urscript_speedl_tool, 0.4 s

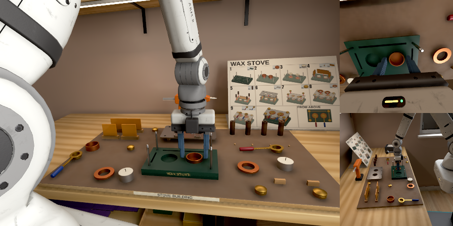R 51 279 506, 0 100 0, 98 0 -19, 54. Base. Camera 329, -2 30 95, 100 6 0

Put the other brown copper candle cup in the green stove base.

speedl(in_tool([0.027, -0.130, -0.134, 0.00, 0.00, 0.00]), a=5)
rq_move(112)
set_base([0.000, 0.000, 0.000])
